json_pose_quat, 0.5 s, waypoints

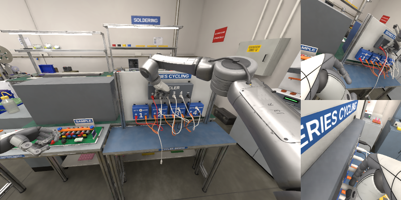R 751 -120 1056, 34 14 -93, -2 -99 -15, 1, tips 18 39 122, 19 64 123, 7 49 67, -11 47 61. L 442 339 1022, -11 -88 -47, -99 8 9, 11, tips 17 -31 122, 18 -70 123, 7 -47 80, -11 -43 71. Base. Camera 147 -5 1340, 90 -7 -44, -8 -100 0
{"right": {"position": [0.751, -0.120, 1.056], "rotation": [0.074, -0.982, 0.025, -0.174], "gripper": 0.001, "thumb": [0.018, 0.039, 0.122], "index": [0.019, 0.064, 0.123], "middle": [0.007, 0.049, 0.067], "ring": [-0.011, 0.047, 0.061]}, "left": {"position": [0.442, 0.339, 1.022], "rotation": [0.404, 0.596, -0.615, 0.322], "gripper": 0.011, "thumb": [0.017, -0.031, 0.122], "index": [0.018, -0.070, 0.123], "middle": [0.007, -0.047, 0.080], "ring": [-0.011, -0.043, 0.071]}, "base": [0.000, 0.000, 0.000]}

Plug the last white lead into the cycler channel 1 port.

{"right": {"position": [0.714, -0.122, 1.076], "rotation": [0.099, -0.980, 0.062, -0.163], "gripper": 0.009, "thumb": [0.017, 0.032, 0.122], "index": [0.018, 0.070, 0.123], "middle": [0.007, 0.047, 0.077], "ring": [-0.011, 0.045, 0.068]}, "left": {"position": [0.441, 0.339, 1.022], "thumb": [0.016, -0.032, 0.122], "middle": [0.007, -0.047, 0.081]}}
